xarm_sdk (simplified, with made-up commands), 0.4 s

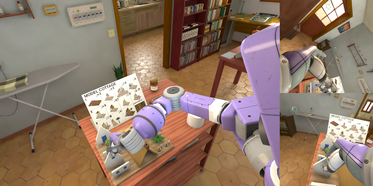R 586 -234 944, 35 14 -93, 41 -91 2, 14, tips 15 27 124, 15 68 125, 6 43 75, -10 40 66. L 481 96 1269, 29 -95 -5, -90 -29 31, 96, tips 15 12 123, 21 -106 124, 4 -106 125, -13 -107 122. Base. Camera 379 162 1597, 10 -79 -61, -100 -7 -7
right.set_servo_cartesian([585.6, -234.2, 944.5, 179.0, -22.1, 24.4])
right.set_gripper_position(123)
right.move_thumb(15.1, 26.8, 124.3)
right.move_index(15.4, 68.1, 125.3)
right.move_middle(6.0, 43.3, 74.6)
right.move_ring(-9.9, 40.3, 65.7)
left.set_servo_cartesian([480.6, 96.0, 1268.9, 99.7, -71.5, 7.9])
left.set_gripper_position(850)
left.move_thumb(15.0, 12.0, 123.1)
left.move_index(21.1, -105.6, 124.2)
left.move_middle(4.0, -106.2, 125.3)
left.move_ring(-12.6, -106.9, 121.5)
base.move(0.0, 0.0, 0.0)

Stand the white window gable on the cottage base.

right.set_servo_cartesian([585.7, -234.3, 942.5, 178.6, -22.3, 25.1])
right.set_gripper_position(49)
right.move_thumb(15.1, 32.0, 124.3)
right.move_index(15.5, 61.2, 125.4)
right.move_middle(6.0, 43.3, 74.7)
right.move_ring(-9.4, 40.3, 65.8)
left.set_servo_cartesian([480.7, 96.0, 1268.8, 99.6, -71.5, 7.9])
base.move(0.1, 0.1, 0.0)
